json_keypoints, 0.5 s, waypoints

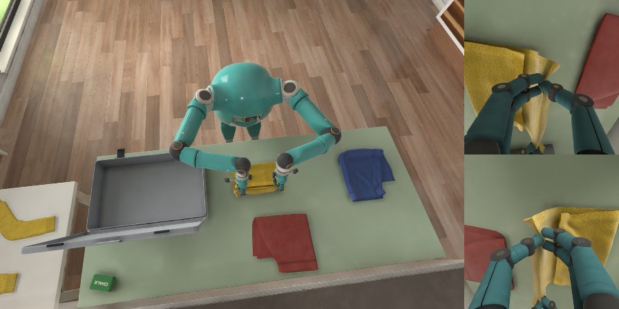R 550 -92 101, 17 0 -99, -99 -3 -17, 0, tips 0 -6 142, 12 7 145, -12 8 145. L 553 99 101, 17 1 -99, 98 3 17, 0, tips 0 6 141, 12 -7 144, -12 -7 144. Base. Camera 876 -189 1269, -41 6 -91, 13 99 0
{"right": {"points": [530.1, -91.8, 219.5, 559.9, -92.1, 102.9, 540.2, -92.7, 99.5], "thumb": [0.0, -6.5, 142.0], "index": [11.5, 7.2, 144.8], "middle": [-11.5, 7.5, 144.7]}, "left": {"points": [532.7, 97.4, 219.1, 562.9, 99.3, 102.5, 543.2, 98.6, 99.1], "thumb": [0.0, 6.5, 141.4], "index": [11.5, -6.6, 144.2], "middle": [-11.5, -6.6, 144.4]}, "base": [0.0, 0.0, 0.000]}

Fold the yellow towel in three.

{"right": {"points": [478.6, -89.1, 218.5, 519.4, -89.5, 105.2, 500.1, -90.0, 100.0], "thumb": [0.0, 13.5, 131.1], "index": [11.5, -8.8, 136.4], "middle": [-11.5, -9.4, 136.4]}, "left": {"points": [481.9, 99.0, 218.0, 523.7, 100.9, 105.1, 504.4, 100.3, 99.7], "thumb": [0.0, -10.8, 132.0], "index": [11.5, 9.2, 136.1], "middle": [-11.5, 9.3, 136.3]}, "base": [0.0, 0.2, 0.000]}
